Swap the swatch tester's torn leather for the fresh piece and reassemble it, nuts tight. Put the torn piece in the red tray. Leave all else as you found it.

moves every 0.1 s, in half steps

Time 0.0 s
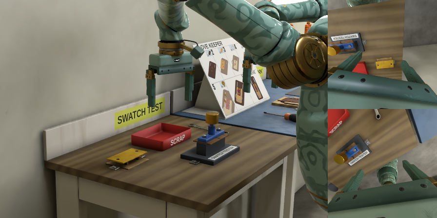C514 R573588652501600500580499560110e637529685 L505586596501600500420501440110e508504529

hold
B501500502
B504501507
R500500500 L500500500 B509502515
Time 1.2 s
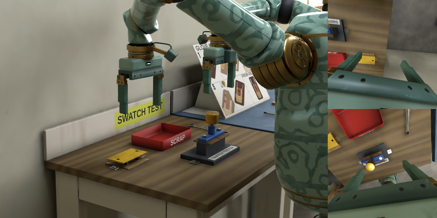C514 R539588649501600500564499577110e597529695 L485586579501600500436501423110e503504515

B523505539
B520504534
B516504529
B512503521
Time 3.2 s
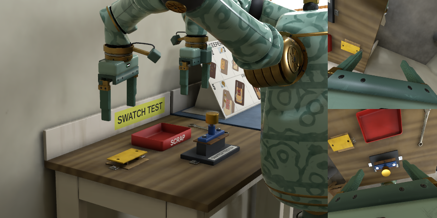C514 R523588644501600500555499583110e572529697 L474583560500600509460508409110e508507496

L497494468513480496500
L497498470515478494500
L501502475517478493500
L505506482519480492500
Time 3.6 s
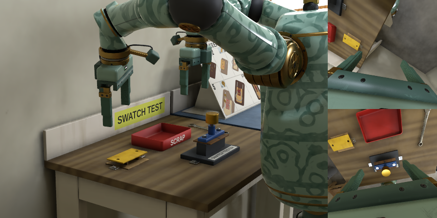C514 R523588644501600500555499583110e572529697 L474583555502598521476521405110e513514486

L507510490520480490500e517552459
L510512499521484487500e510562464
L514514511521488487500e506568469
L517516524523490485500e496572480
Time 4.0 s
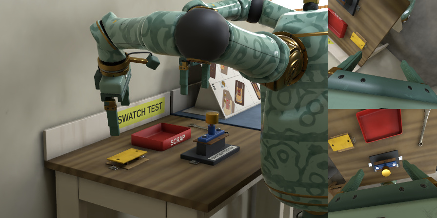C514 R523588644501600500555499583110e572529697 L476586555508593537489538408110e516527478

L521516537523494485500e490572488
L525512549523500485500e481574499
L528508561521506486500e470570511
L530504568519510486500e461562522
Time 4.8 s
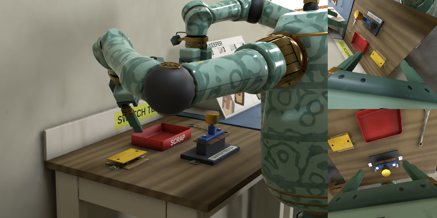C514 R523588644501600501555499583110e572529697 L489587582531579553485559421110e502552486

L544482571500524500500e447502561
L543484562495524504500e450488563
L541484555492524507500e454472564
L538484545490524509500e461462559
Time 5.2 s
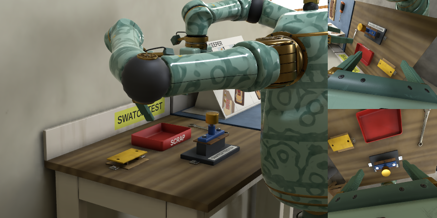C514 R523587644501600501555499583110e572529697 L498584595538582544469555422110e491550499

L534484536487522512500e467454558
L527488528484518515500e473446558
L520488519482516518500e482436551
Re500498500 L512488511483512520500e491432547
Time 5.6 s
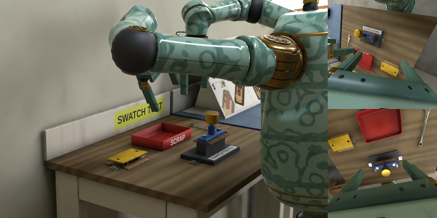C514 R523588644501600501555499583110e572529697 L503582600532590528453541422110e486538511

L506490505481510520500e497432540
L500490500481506520500e503432539
L494490495481504520500e508434535
L491490492483502522500e513438530
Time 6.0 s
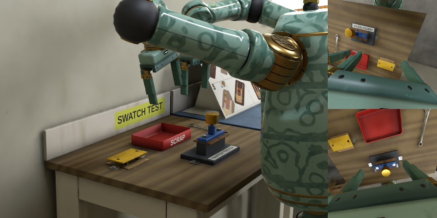C514 R523588644501600501555499583110e572528697 L502580600519597514445522419110e486524519

L488488489485500521500e517442522
L488488487485500519500e518446518
L486488487486498517500e517454516
L486488489489498514500e516464512
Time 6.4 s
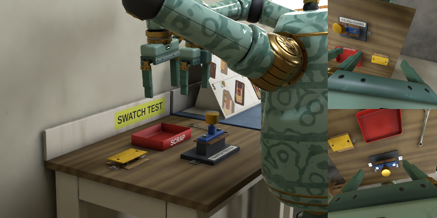C514 R523588644501600501555499583110e572528697 L499578598506600504444507417110e490513523

L489490491493498510500e515470508
L491492492494498508500e512476507
L494494493496498507500
hold
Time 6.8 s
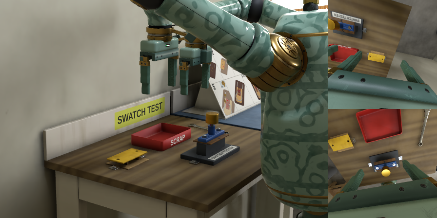C514 R523588644501600501555499583110e572528697 L497576596500600500445500417110e492508525

hold
R512504492500500500460 L499500498498516501460
R527512484 L499502496498536501460
R545520474 L496506495500564500460
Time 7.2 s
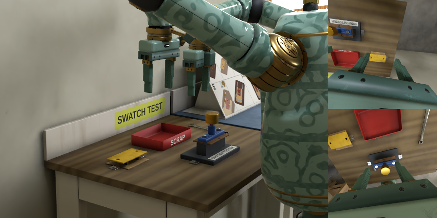C514 R526589642501600501555499583070e572529697 L497577596500600500431500428070e491509525

R557526467499500502500 L494508493500590500460
R551524468 L494510493500604500460
R536516479 L494508493498606501489
R517508489 L493508492498610501500
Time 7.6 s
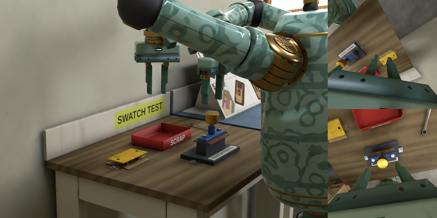C514 R536594637500600500555500583070e573532699 L495579594500600500400500494026e488518523

L493510492498610501500
L493510492500610500500
L494510493500610500500
L494508493498608501500
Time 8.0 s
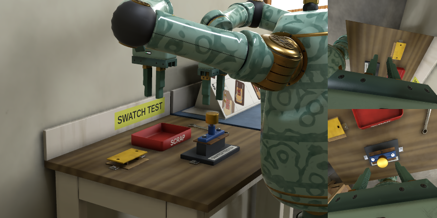C514 R536594636500600500555500583070e573532698 L494581593500600500427501568026e485526521

L494508493498608501500
L494510493500610500500
L493510492500608500500
L493510492500610500500
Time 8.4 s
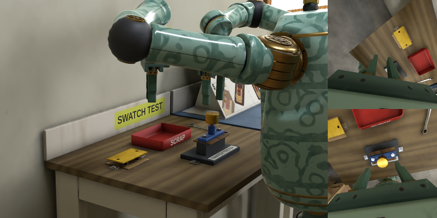C514 R536594636500600500555500583070e573532699 L492583591500600499497501600026e483534520

L493508492500610500500
L494510493500610500500
L494510493500610500500
L494510493498606501500
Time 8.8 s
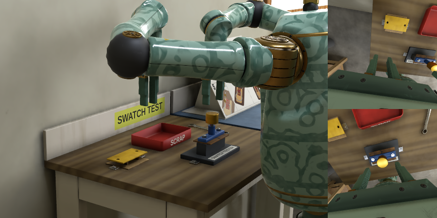C514 R536594636500600500555500583070e573532699 L491585590500600500570500572026e482542519

L496508493498600501500
L496506495500578500500
L496504495500550500500
L499500496500524500500
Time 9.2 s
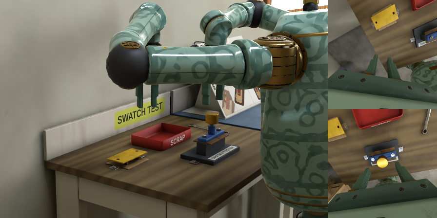C514 R536594636500600500555500583070e573532699 L490586589500600499595500530026e482547519

L500498500500508500500
hold
hold
R500512500500500500486
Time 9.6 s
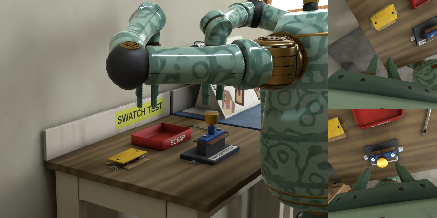C514 R536594636500600500555500583069e573532698 L490586589500600499596500528026e482547519

R501528502
R499548502 L502500499
R499558502
R500552500
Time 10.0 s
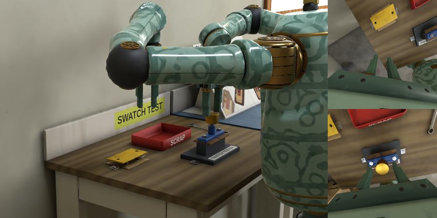C514 R535604637500600500555500583056e572538699 L490586589500600499596500529026e482547519

R500536500
R500516500
hold
R500500500
R500500500
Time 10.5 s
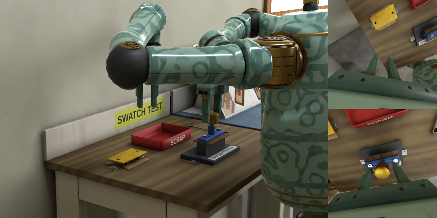C514 R535608637500600500555500583056e571541699 L490586589500600499596500529026e482547519

R502500499500500500476
hold
hold
hold
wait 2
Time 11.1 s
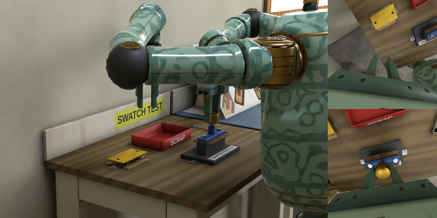C514 R535608637500600500555500583037e571541699 L490586589500600499596500529026e482547519

R500484500
R500468500 L502500501
R502450499 L509504508501502502500
R503438503e509472502 L520510519501506502500
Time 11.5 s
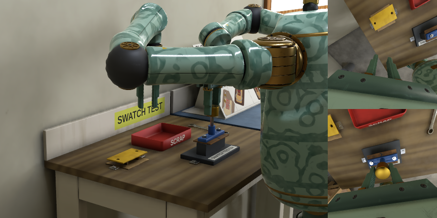C514 R535601637500600500555500583037e572537699 L491587590499600499596501528026e482547520

R511432522 L540520536500510500500
R519436544 L557528552500514500500
R531450570 L567534564500516500500
R537464591 L570536569500516500500
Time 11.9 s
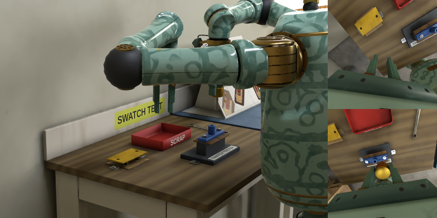C514 R540589648500600500555501583037e581531705 L502593601499600499598501518026e480550532

R540478599 L572538568502518499500
R542484600502500499500 L572538566502518499500
R543490602 L572538566502518499500
R543492602 L570536567500518500500
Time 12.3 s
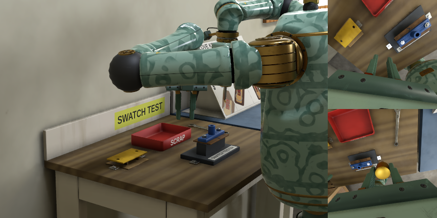C514 R549586669500600499555501584037e602529714 L517601615500600499600501505026e480556552

R543496602 L567534564500516500500
R542498600 L561532559502514499500
R541500596 L546524543502510499500
R537502591 L531516526502508499500
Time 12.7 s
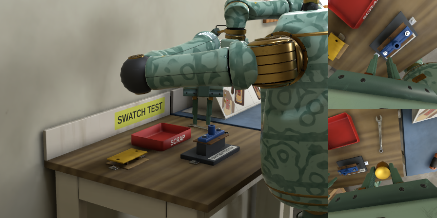C514 R557586690500600499555501584037e622531718 L529607626499600499600501495026e485561568

R529502569 L514506511
R517502543
R508500521
R502498508
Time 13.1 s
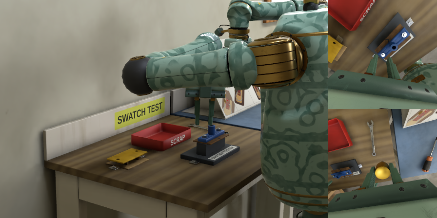C514 R560587698500600499555500583037e630533718 L530608627500600500600500494026e486562570

L500500500
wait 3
R501496498
hold
hold
R501498498
hold
hold
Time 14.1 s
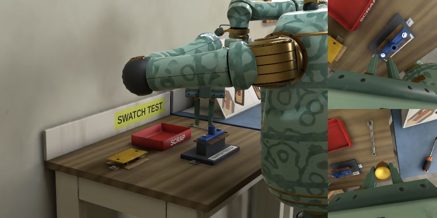C514 R560587698500600500555500584037e630533718 L530608627500600500600500494026e486562570

L503508495500500500497
L504520493500500500497
L504532493
L505536494500502500500
